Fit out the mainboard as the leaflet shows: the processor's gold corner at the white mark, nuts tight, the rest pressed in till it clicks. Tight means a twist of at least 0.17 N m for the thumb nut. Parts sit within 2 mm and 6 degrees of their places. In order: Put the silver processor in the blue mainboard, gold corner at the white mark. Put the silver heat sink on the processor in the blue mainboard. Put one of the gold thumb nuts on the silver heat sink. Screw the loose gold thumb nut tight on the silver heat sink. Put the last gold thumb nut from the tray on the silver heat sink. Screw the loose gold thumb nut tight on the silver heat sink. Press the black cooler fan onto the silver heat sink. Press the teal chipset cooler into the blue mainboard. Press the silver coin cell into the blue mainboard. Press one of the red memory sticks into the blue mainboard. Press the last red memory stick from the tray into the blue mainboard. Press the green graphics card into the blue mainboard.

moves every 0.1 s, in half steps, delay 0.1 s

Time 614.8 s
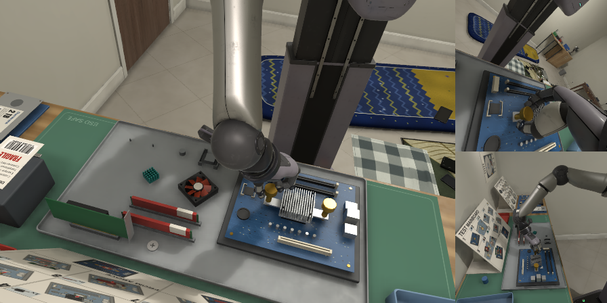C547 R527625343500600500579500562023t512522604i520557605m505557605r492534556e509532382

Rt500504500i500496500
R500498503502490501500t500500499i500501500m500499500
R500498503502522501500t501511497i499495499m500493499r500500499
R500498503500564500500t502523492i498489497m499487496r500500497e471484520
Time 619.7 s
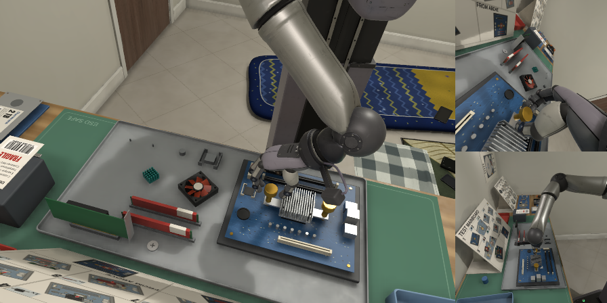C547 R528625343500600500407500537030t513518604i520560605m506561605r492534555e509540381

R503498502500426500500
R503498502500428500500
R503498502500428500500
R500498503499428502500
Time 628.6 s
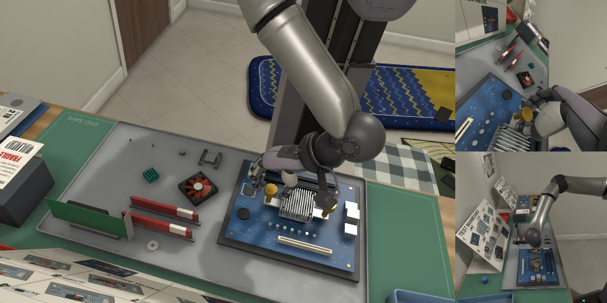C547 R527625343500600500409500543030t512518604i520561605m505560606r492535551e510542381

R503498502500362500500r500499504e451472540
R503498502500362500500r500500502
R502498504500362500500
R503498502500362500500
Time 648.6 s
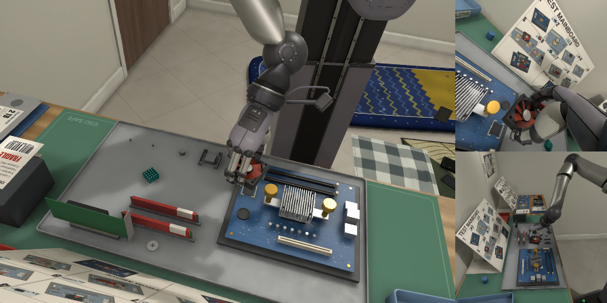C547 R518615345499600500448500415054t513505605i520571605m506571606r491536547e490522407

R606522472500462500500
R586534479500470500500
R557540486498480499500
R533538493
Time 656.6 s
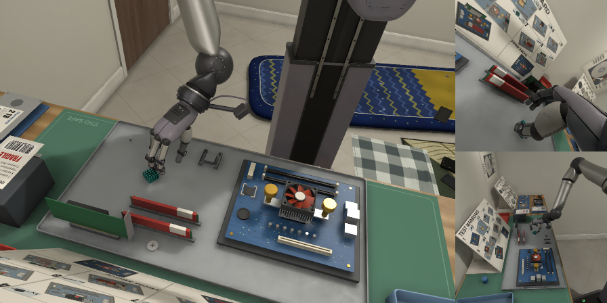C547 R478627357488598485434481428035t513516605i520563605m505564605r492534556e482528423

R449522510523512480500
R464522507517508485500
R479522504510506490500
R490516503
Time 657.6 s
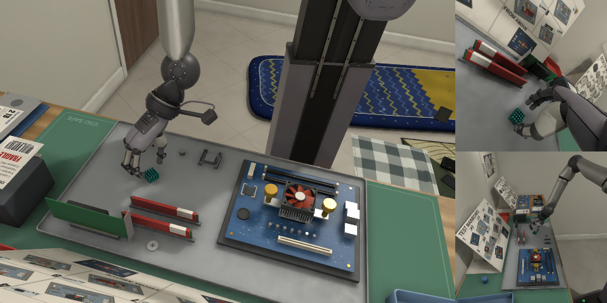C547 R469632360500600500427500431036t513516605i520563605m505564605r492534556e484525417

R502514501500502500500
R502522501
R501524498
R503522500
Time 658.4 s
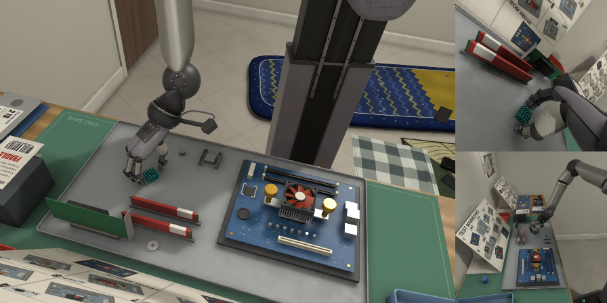C547 R469638360500600500427500432036t513516605i520563605m505564605r492534556e483530416

hold
Rt500505500i500496500m500496500
Rt500506500i500489500m500488500
Rt500506500i500489500m500489500
Rt500506500i500495500m500495500
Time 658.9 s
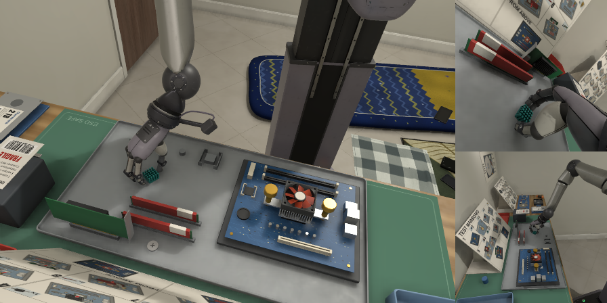C547 R469638360500600500427500432029t513519605i520560605m505560605r492534556e483531416

Rt500501500
Rt500506498i500499499m500499499r500500499
Rt501510497i499496499m500495498r500500497
Rt501511497
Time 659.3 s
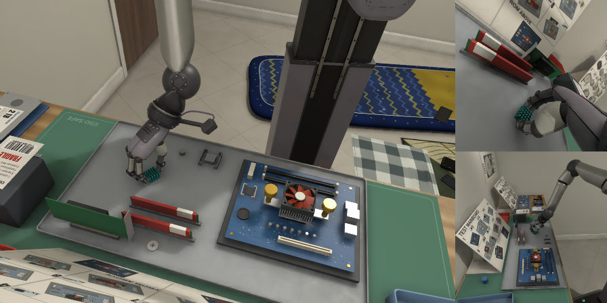C547 R469638360500600500427500432022t513521605i520555605m505555606r492534556e483531416

Ri499495499m500494498
Ri499494499r500500498
R503494500r500500498
R503486500r500500498
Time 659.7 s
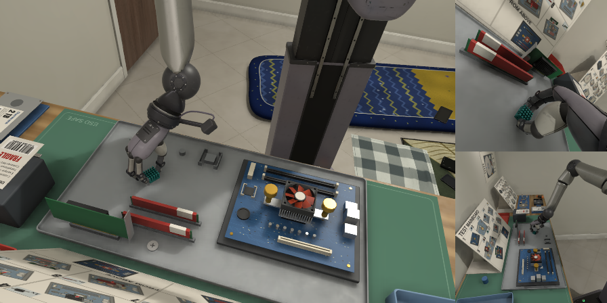C547 R469638360500600500427500432020t513522604i520555605m506555605r492534553e483531416

R503476500e502482507
R502470501r500500498
R502470501
R502478501
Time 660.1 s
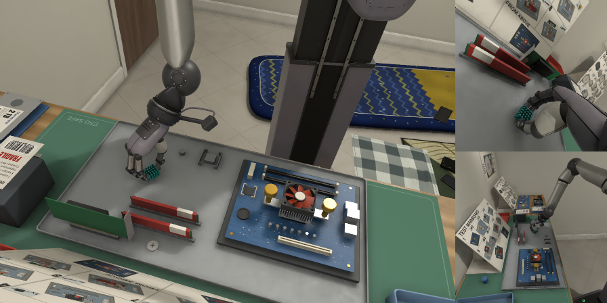C547 R469635360500600500427500432020t513522604i520555606m506554605r492534551e483528417

Rr500501498
hold
hold
R517488498500496500500
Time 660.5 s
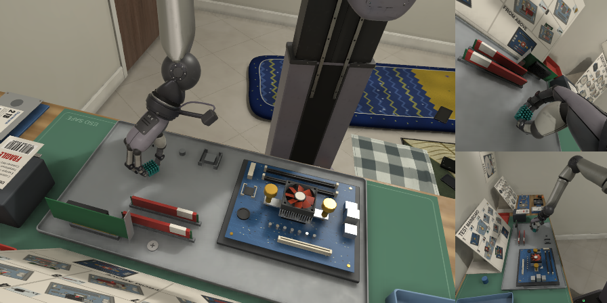C547 R469633360500600500427500432020t513522604i520555606m506554605r492535548e484526417

R535478495500488500500r500501499
R564472487500480500500
R588472483498472499500
R609476479498464499500
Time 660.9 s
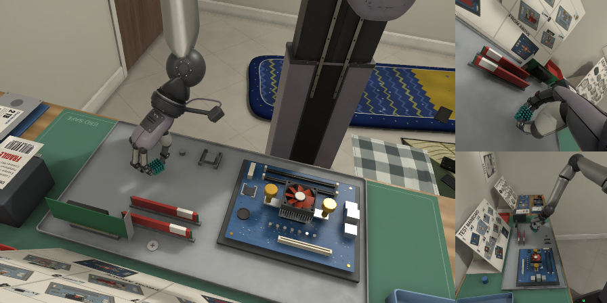C547 R473630359500600500430500428020t513522604i520555606m506554605r492535547e485523417

R620478478497460498500e506490492
R627482478498458499500e507496485
R628486477498458496500e509500479
R625492477500458497500e511508470
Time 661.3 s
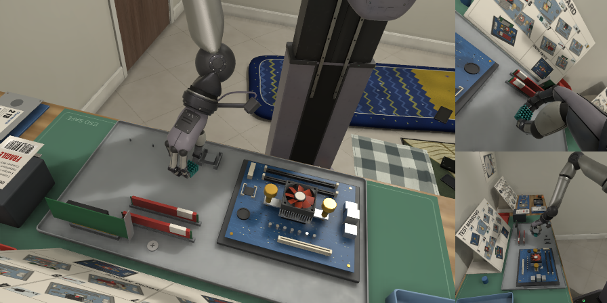C547 R492627355501600499447500415020t513522604i520555606m506554605r492536547e487521415

R617498478497460498500e512514466
R602508481497466498500e511520463
R584516485497472498500e511524463
R557524489498482499500e505528471
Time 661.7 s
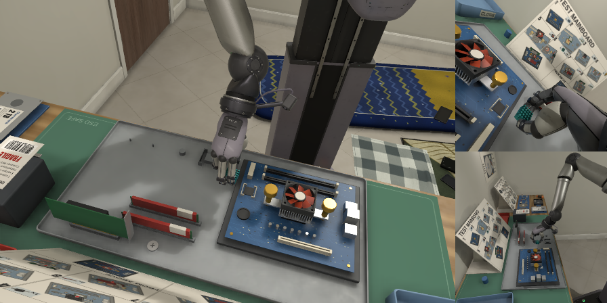C547 R511626351502600498468499405020t513522604i520554606m506554605r492536547e489523409

R533526493
R514518498500496500500
hold
hold
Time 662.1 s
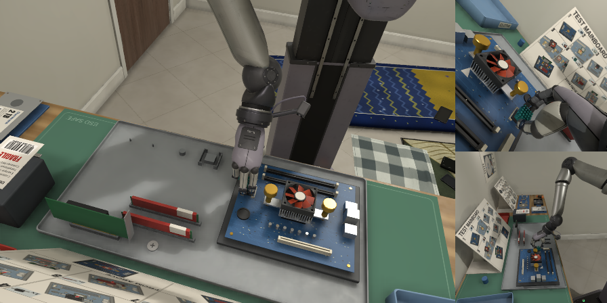C547 R519630350503600498475499403020t513522604i520554606m506554605r492536547e490527405

R503500502
hold
hold
hold
R502502501503498492500
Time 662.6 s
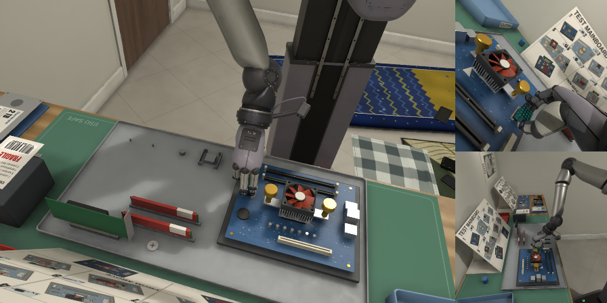C547 R519631350503600498476499403020t513522604i520554606m506554605r492536547e490527404

R502506501507498485500
R500508500507498485500
R498506499504500488500
R498504499
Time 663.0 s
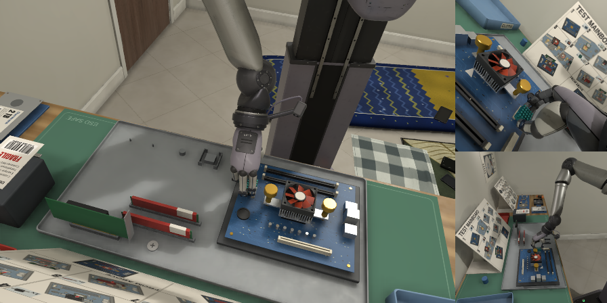C547 R519632350510600501476503403020t513522604i520554606m506554605r492536547e489527405

R498504499
R498502499501500498500
R500502500502500501500
R501502498502500507500
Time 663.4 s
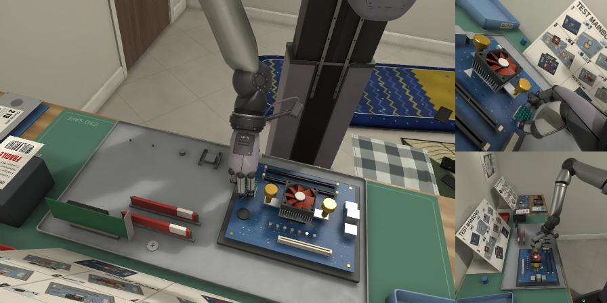C547 R519633350512599502476505403020t513522604i520554606m506554605r492536547e489528406

R503504500504500514500
R504502498503500512500t499509498i500495498r500501500
R504502498
R503502500496500505500
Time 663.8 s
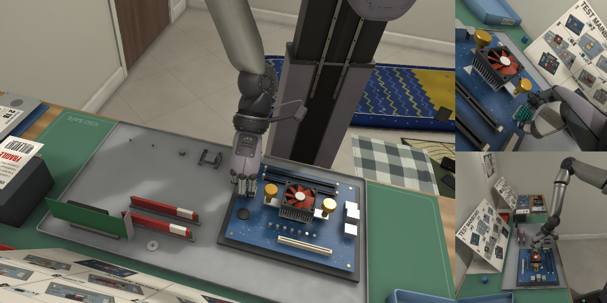C547 R519633350506600504476505403020t513522604i520554605m506554605r492536547e491526402

R502502501492500504500
R503500502489500504500
R503500502489500504500
R503502502
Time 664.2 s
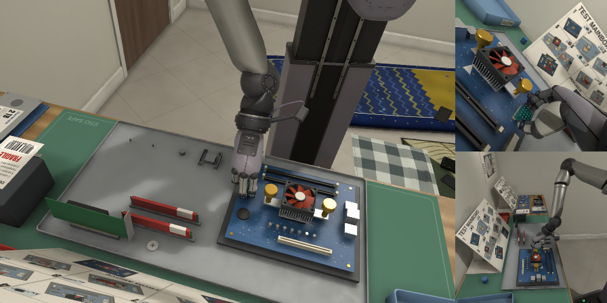C547 R519633350504600500476501403020t513522604i520554605m506554605r492537547e491528403

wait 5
R502502501
hold
hold
R502500501t501509498m499495499
R502496501
R502496501502502494500
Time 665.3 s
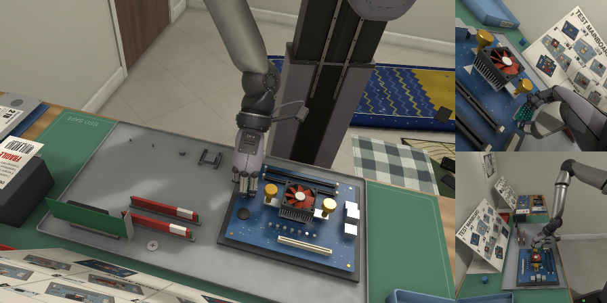C547 R519633350503600497476498403020t512522604i520554605m506554605r492537547e490529404

R502494501503504490500
R502496501503504487500
R502498501503502490500
R500500500
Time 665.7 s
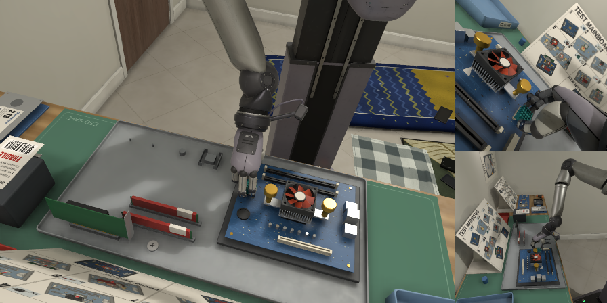C547 R519632350507600499475501403020t512522604i520554605m505554606r492537547e489528405

R498502499
R497502500
R497504500
R500504500501500508500
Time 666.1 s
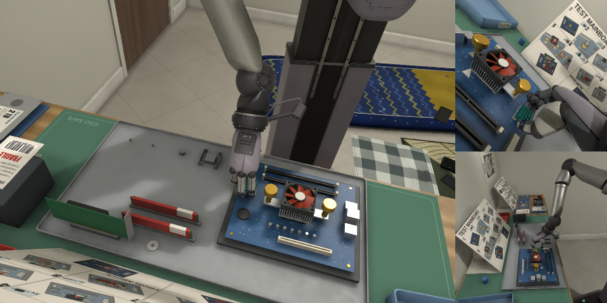C547 R519633350510600500474502403020t513522604i520554605m505554606r492537547e489528405

R503504500503500515500
R504502498
R504502498
R503502500498500503500
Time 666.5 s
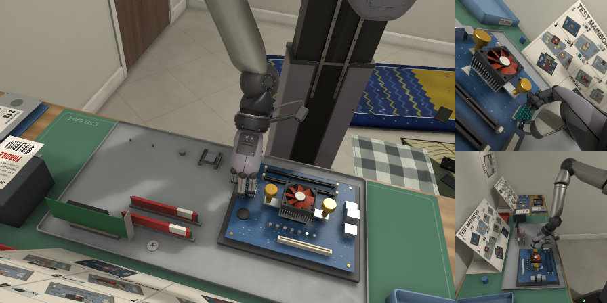C547 R519633350504600501474502403020t513522604i520554605m505554606r492537547e491527402

R502502501492500504500
R502502501489500504500
R503502502489500504500
hold
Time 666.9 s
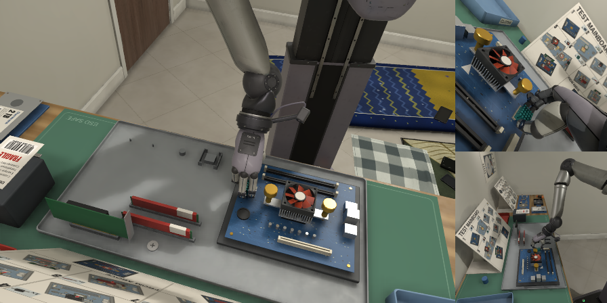C547 R519633350502600498474499403020t513522604i520554605m505554606r492537547e491528402

hold
hold
R502504501
hold
hold
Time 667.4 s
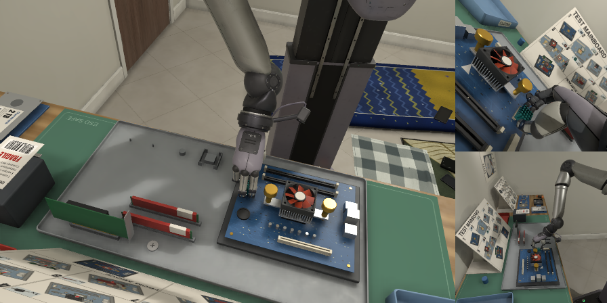C547 R519633350501600495474495403020t513522604i520554605m505554606r492537547e490530403

hold
R502500501
R502496501
R502494501496496502500e489506514
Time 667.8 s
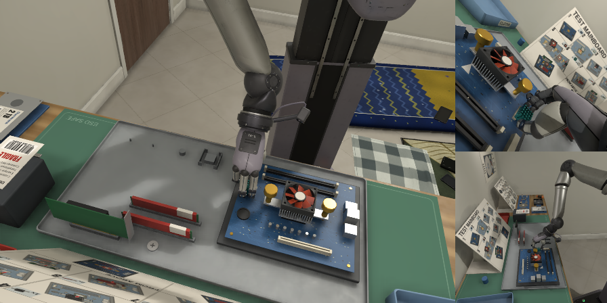C547 R519633350501600495474495403020t513522604i520554605m505554606r492537547e490530403

R503494502492494504500
R503494502
hold
hold
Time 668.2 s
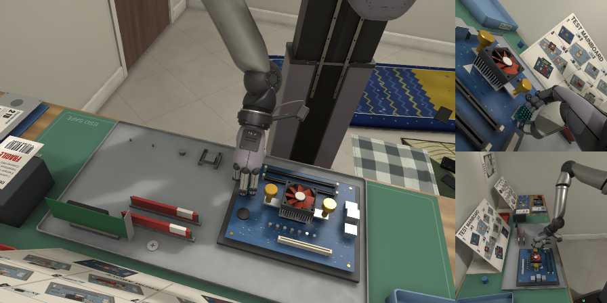C547 R519632350500600492477492403020t513522604i520554605m505554606r492537547e488531405

hold
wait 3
R502496501
R502494501
R501498498508500496500
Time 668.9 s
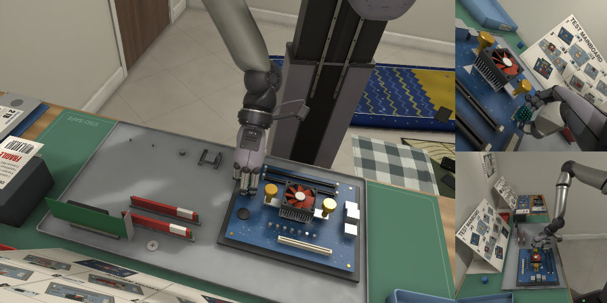C547 R519632350500600491477492403020t513522604i520554605m505554606r492537547e488531405

R501502498516500490500
R500504497514500488500
R500502497510500490500
R498502499
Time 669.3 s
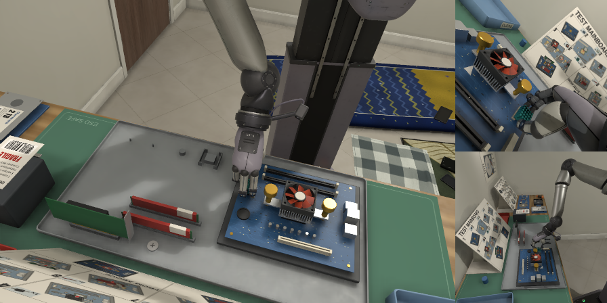C547 R519632350504600498477499403020t513522604i520554605m505554606r492537547e489529404

R498502499
R499502502
R500502500t500509498m500495497
R500502500502500507500
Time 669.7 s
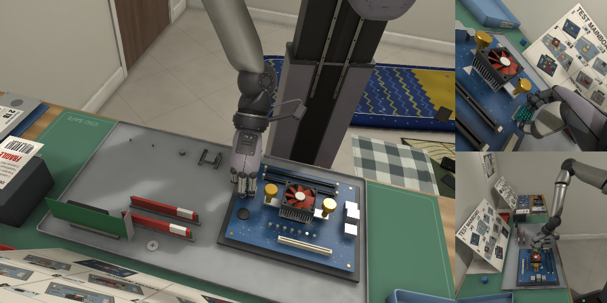C547 R518633350506600499477501403020t513522604i520554605m505554606r492537547e489528404

R503502500504500514500
R504502498
hold
R502500497496500505500
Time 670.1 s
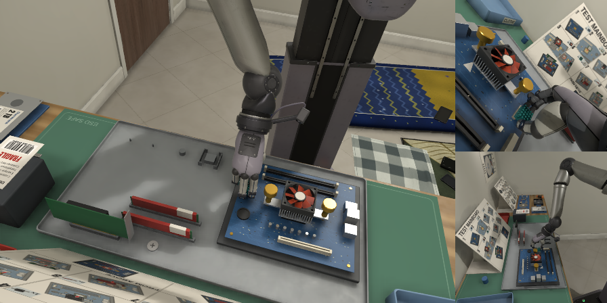C547 R518633349500600501477501403020t513521604i520554605m505554605r492537547e492527401

R502500501492500504500
R503500502489500504500
R503500502489500504500
hold
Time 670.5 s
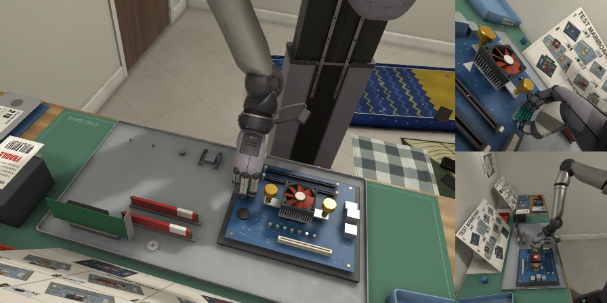C547 R518633349498600497477497403020t513521604i520554605m505553605r492537547e491528401

R502500501
R502500501
hold
hold
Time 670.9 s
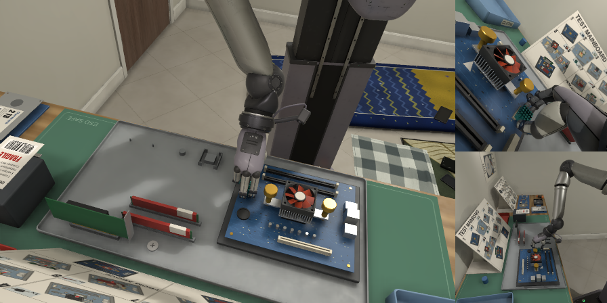C547 R519633350497600495477494403020t513521604i520554605m505553605r492537547e491530402

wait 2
Rt500516496i499494498m500493498
Rt501520494i499492498m500492497
R502502501i499491498m500491497
R502504501t501520494
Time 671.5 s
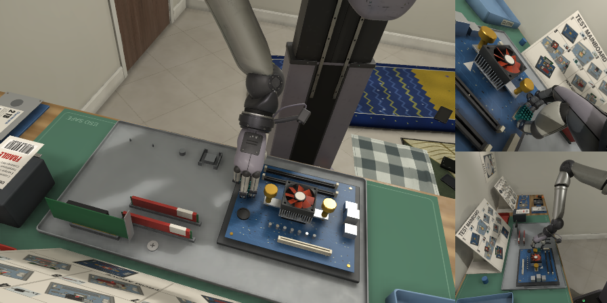C547 R519633350497600495477495403019t513522604i520554605m505553605r492537547e491530402

Ri498491497
R503506500
hold
hold
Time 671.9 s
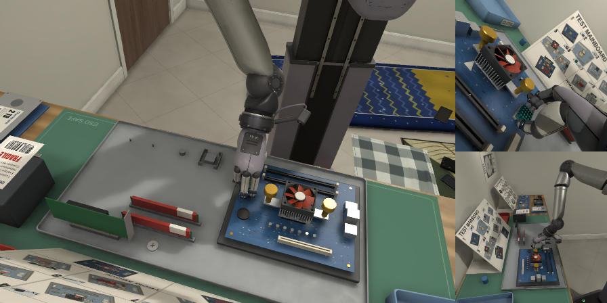C547 R519634350497600495477494403019t512522604i520554605m506553605r492537547e491530402

R500504500
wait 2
R500500500
R500498500
hold
R500496500
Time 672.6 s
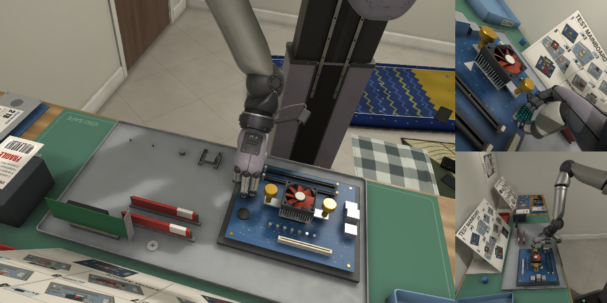C547 R519633350497600495477495403019t513522604i520554605m506553605r492537547e491530402

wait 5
R503498500
R503500500t501515496i499493498m499493497
Rt500505499i500498499m500497499
Rt500499500i500501500m500501500
Rt500498500i500502500m500502500
Rt500497500i500503500m500504500
Rt500496500i500504500m500504500
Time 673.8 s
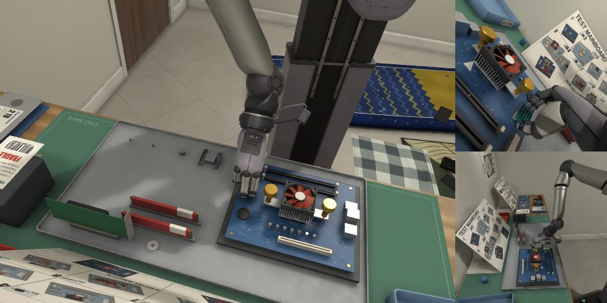C547 R519633350497600495477494403023t513520605i520555605m506555605r492537547e491530402

Rt500495500i500506500m500507500r500498503
Rt500498500r500498505
Rr500498506
Rr500499505
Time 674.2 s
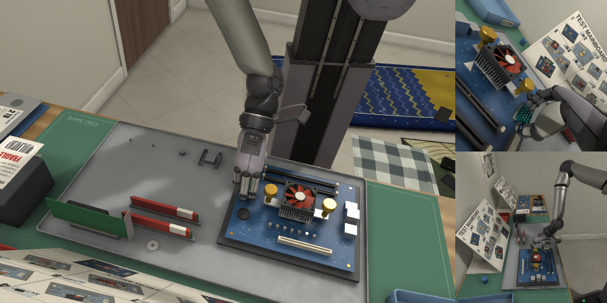C547 R519633349497600495477494403033t512516605i520561605m506561605r492535550e491530402

R502498501
R502490501r500500502
R502482501
R502478501r500500501
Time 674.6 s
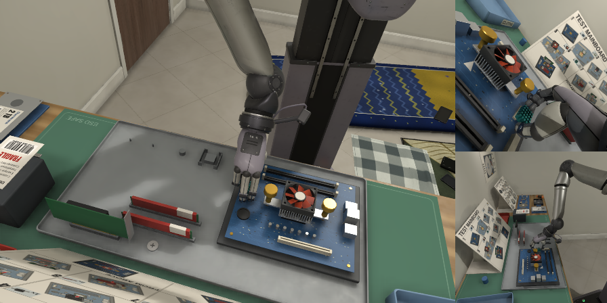C547 R519633350497600495477495403033t513516605i520562605m506562605r492534554e491530402

R502478501
hold
hold
hold
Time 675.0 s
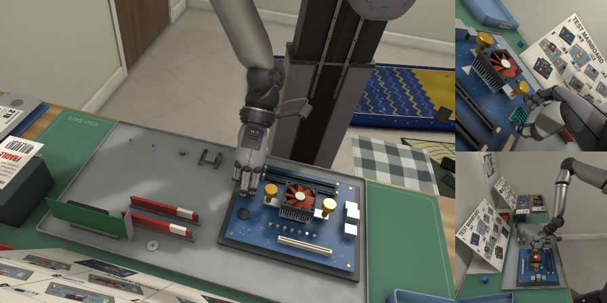C547 R519630350497600495477494403033t513516605i520562605m506562605r492534555e491527403

hold
Ri500502501m499499500
Rt500494501i499509502m499491495
Rt500484501i496518501m499481483
Rt500477499i496522499m500476467
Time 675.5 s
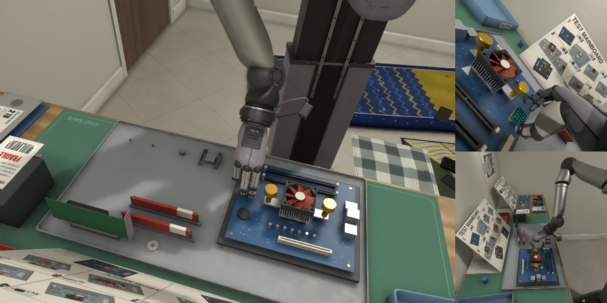C547 R519630350497600495477495403036t512513605i519567607m505557603r492534555e491527403

Rt500479498i495519497m500483463
Rm500494477
Ri497504498m501498491
Rm500500496
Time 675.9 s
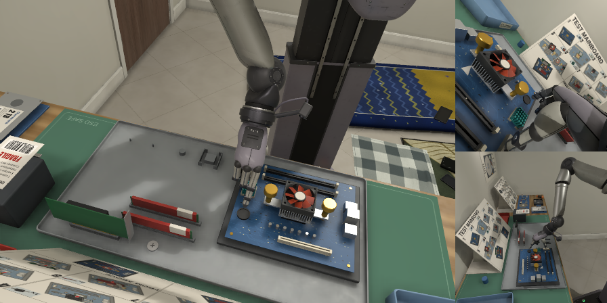C547 R519630350497600495477495403060t512491604i514589604m505537565r492534555e491527403

hold
R498494499497502500500t500508500i499493501
R492486494493508502500t501513496i500487495
R483478489486514504500t500515490i500483488
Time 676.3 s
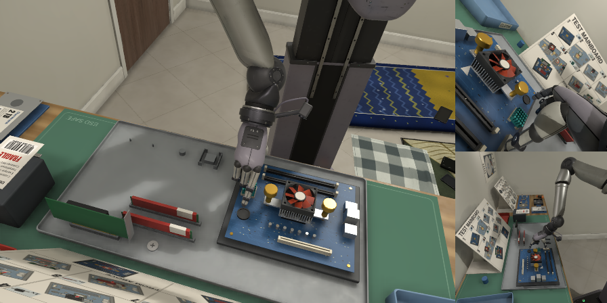C547 R518630349497600494476494403054t512494604i512585604m505537562r492534555e491527403

R474474485479522507500t500513487i500487487e483516522
R466474481472528506500t500511490i501490492
R462476477468532508500t501511495i501490498
R460476476464532507500t501510498i501493500
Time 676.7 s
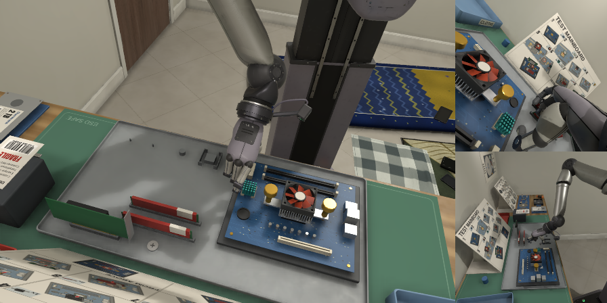C547 R514626346493598483465482408028t513511592i513567592m505537562r492534555e488528406

R459478475464532507500t501505499i501495499
R457478474463534504500i500497500
R454480471466536501500
R451484469468538498500
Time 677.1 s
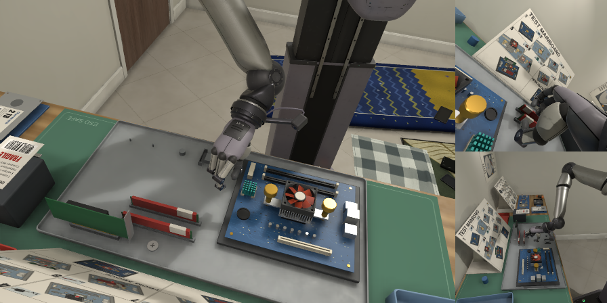C547 R506622342485593466450463422018t514518590i514560592m505537562r492534555e486533407

R448488466474540495500t500501500i500499500
R443490462483542489500t500502500i501496499
R441492461494544485500i500499499
R444494461508542483500t500502500i501497499
